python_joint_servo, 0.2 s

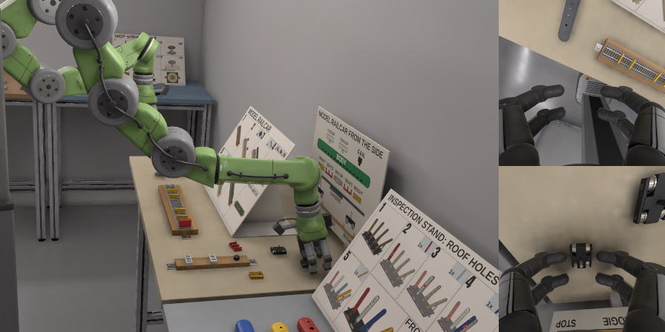R joints 21 19 18 53 154 88 65, 597 -398 4, 24 -9 -97, 37 93 0, 39, tips 18 -28 131, 18 27 131, -18 27 131, -18 -27 131. L joints 6 -55 89 80 117 152 -151, 361 227 188, 0 0 -100, 15 -99 0, 47, tips 18 32 131, 18 -31 130, -18 -31 130, -18 31 130. Torso joints 826. Base. Camera -228 -1344 681, 51 80 -33, 86 -50 9
right.servo_j([0.369, 0.326, 0.311, 0.917, 2.690, 1.537, 1.134])
right.gripper.move(0.039)
right.move_thumb(0.018, -0.028, 0.131)
right.move_index(0.018, 0.027, 0.131)
right.move_middle(-0.018, 0.027, 0.131)
right.move_ring(-0.018, -0.027, 0.131)
left.servo_j([0.107, -0.959, 1.562, 1.389, 2.035, 2.650, -2.635])
left.gripper.move(0.047)
left.move_thumb(0.018, 0.032, 0.131)
left.move_index(0.018, -0.031, 0.130)
left.move_middle(-0.018, -0.031, 0.130)
left.move_ring(-0.018, 0.031, 0.130)
torso.move(0.826)
base.move(0.000, 0.000, 0.000)

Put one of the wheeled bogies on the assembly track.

right.servo_j([0.369, 0.327, 0.308, 0.916, 2.693, 1.531, 1.137])
right.gripper.move(0.040)
left.servo_j([0.106, -0.958, 1.562, 1.388, 2.035, 2.650, -2.635])
left.move_thumb(0.018, 0.032, 0.130)
left.move_index(0.018, -0.032, 0.130)
left.move_middle(-0.018, -0.032, 0.130)
left.move_ring(-0.018, 0.032, 0.130)
